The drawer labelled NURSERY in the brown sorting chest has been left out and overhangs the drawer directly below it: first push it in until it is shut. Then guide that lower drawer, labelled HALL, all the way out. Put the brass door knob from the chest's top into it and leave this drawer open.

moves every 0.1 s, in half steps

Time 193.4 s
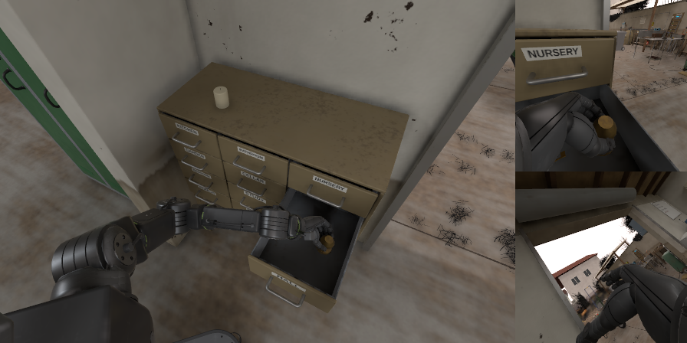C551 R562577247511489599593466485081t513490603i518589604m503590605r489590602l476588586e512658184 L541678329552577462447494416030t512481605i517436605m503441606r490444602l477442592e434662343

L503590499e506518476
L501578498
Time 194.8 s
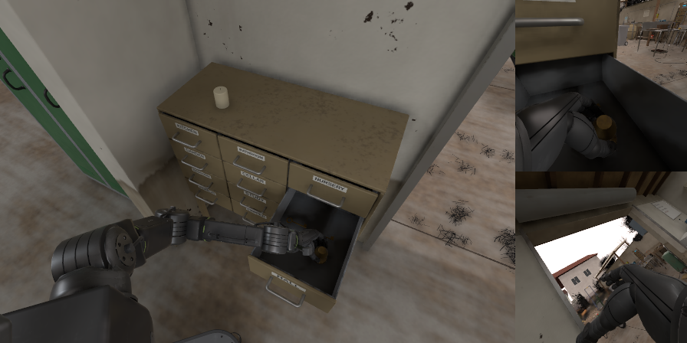C551 R562577247511489599593466485081t513490603i518589604m503590605r489590602l476588586e512658184 L540700329549580464449493414041t512487605i517430605m503435606r490438602l477435592e431666338

Lt500511500i500491500m500489500l500487500
Li500495500r500491500
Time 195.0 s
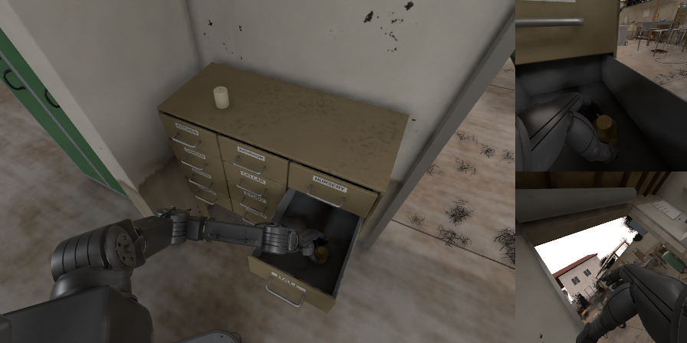C551 R562577247511489599593466485081t513490603i518589604m503590605r489590602l476588586e512658184 L540700329549580464449493414056t512494605i518424606m503427606r490428602l477425592e431666338

Li500500499m500497499r500496500l500497499
Li500502500
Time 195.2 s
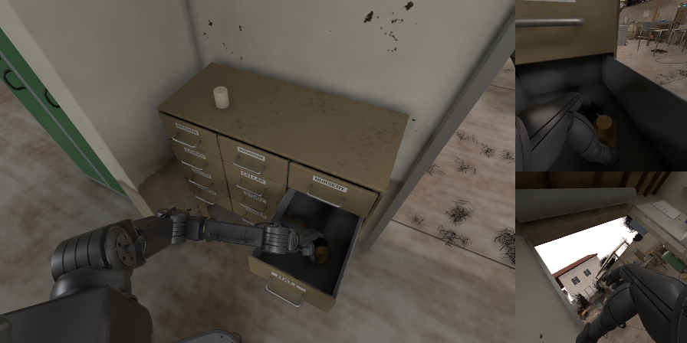C551 R562577247511489599593466485081t513490603i518589604m503590605r489590602l476588586e512658184 L540700329549580464449493414058t512496605i518424605m503426605r490426602l477425592e431666338

Li500502500
hold
hold
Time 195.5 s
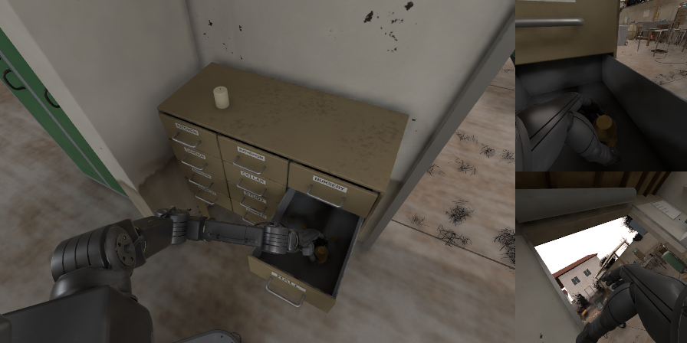C551 R562577247511489599593466485081t513490603i518589604m503590605r489590602l476588586e512658184 L540700329549580464449493414058t512496605i517426605m503426605r490426602l478426592e431666338

L498478499
L498452499
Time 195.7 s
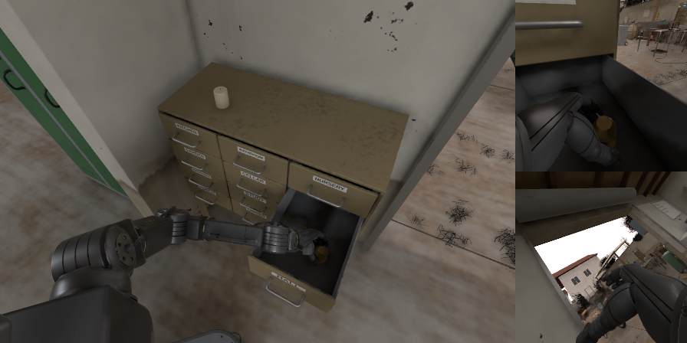C551 R562577247511489599593466485081t513490603i518589604m503590605r489590602l476588586e512658184 L540698329549580464449493414058t512496605i517426605m503426605r490426602l478426592e431666338

L498418499
L496396498t500504499i500496500m500496500r500495500l499494498e512472532
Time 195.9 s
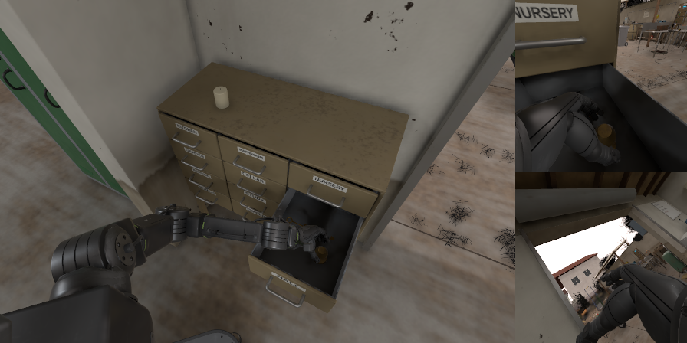C551 R562577247511489599593466485081t513490603i518589604m503590605r489590602l476588586e512658184 L540693329549580464449493414058t512496605i517426605m503426605r490426602l478426592e432665339

L487384499498506490500t500509499i500490500m500490500r500490500l499490496e498466539
L480382500496512481500t501514498i500489499m500485500r500488500l499487494e476460544
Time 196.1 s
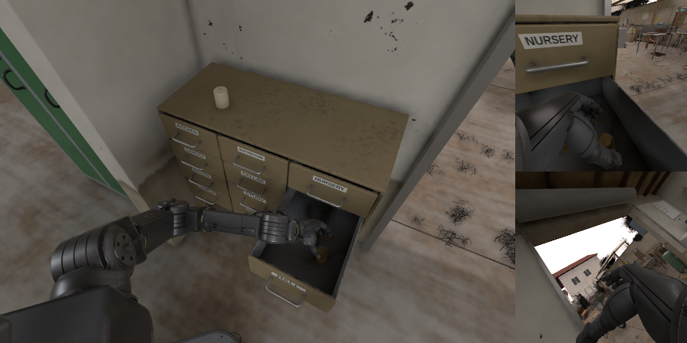C551 R562577247511489599593466485081t513490603i518589604m503590605r489590602l476588586e512658184 L540684329550579464448493415066t512500604i518421606m503422605r490421602l477422591e432662342

L471384500493520471500i500492499
L467388501492524464500i500494499r500494500
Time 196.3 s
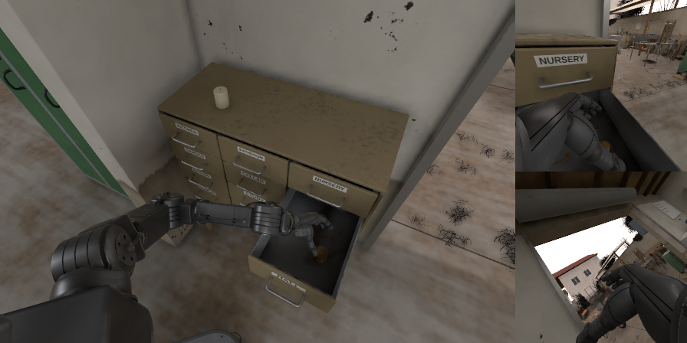C551 R562577247511489599593466486081t513490603i518589604m503590605r489590602l476588586e512658184 L537672329555573459443497418081t513509603i518414605m503411605r490413602l477415587e429659346

L465396500492524464500r500496500
L468406499492522464500t500501500
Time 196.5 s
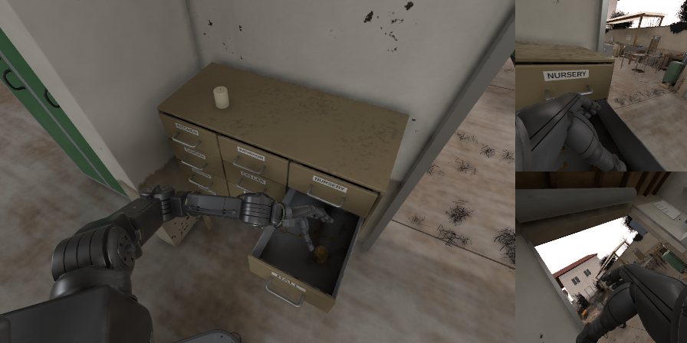C551 R562577247511489599593466486081t513490603i518589604m503590605r489590602l476588586e512658184 L535666329558568455438500421081t513510603i518411604m503410605r489411602l477414587e424655349

L473424497493518471500
L479442497495514478500
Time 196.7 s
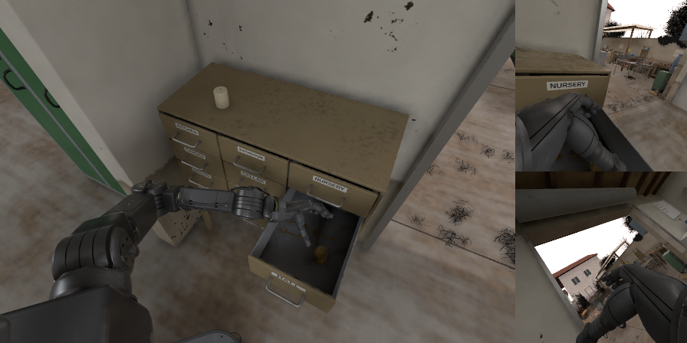C551 R562577247511489599593466485081t513490603i518589604m503590605r489590602l476588586e512658184 L532657329562560449434505425081t513511603i518411604m503410605r489410602l477414587e419652351

L488464497
L494482499
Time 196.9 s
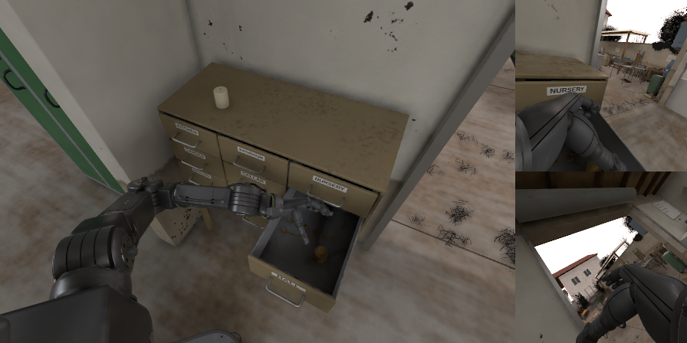C551 R562577247511489599593466485081t513490603i518589604m503590605r489590602l476588586e512658184 L532655329562558448432507427081t513511603i518411604m503410605r489410602l477414587e417650352

hold
hold
